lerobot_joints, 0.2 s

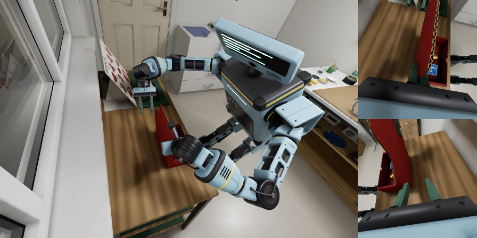R joints 106 37 -65 81 112 -69 -53, 612 -105 146, 4 76 -65, 100 -3 3, 41. L joints 99 35 -48 89 96 -87 -45, 576 123 156, 0 -64 -77, -100 3 -3, 2. Torso joints 320. Base. Camera 775 488 734, -37 -61 -71, -92 37 16
{"right_j1.pos": 106.2, "right_j2.pos": 37.3, "right_j3.pos": -65.1, "right_j4.pos": 81.1, "right_j5.pos": 111.7, "right_j6.pos": -68.7, "right_j7.pos": -53.1, "right_grip.pos": 37, "left_j1.pos": 98.6, "left_j2.pos": 34.9, "left_j3.pos": -48.2, "left_j4.pos": 89.2, "left_j5.pos": 96.4, "left_j6.pos": -86.5, "left_j7.pos": -44.8, "left_grip.pos": 2, "t1.pos": 319.9, "forward.pos": 0.0, "left.pos": 0.0, "turn_left.pos": 0.0}

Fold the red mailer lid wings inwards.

{"right_j1.pos": 105.9, "right_j2.pos": 37.9, "right_j3.pos": -65.1, "right_j4.pos": 83.0, "right_j5.pos": 111.3, "right_j6.pos": -68.0, "right_j7.pos": -51.9, "right_grip.pos": 37, "left_j1.pos": 98.6, "left_j2.pos": 35.0, "left_j3.pos": -48.2, "left_j4.pos": 89.3, "left_j5.pos": 96.4, "left_j6.pos": -86.5, "left_j7.pos": -44.7, "left_grip.pos": 0, "t1.pos": 319.9, "forward.pos": 0.0, "left.pos": 0.0, "turn_left.pos": 0.0}
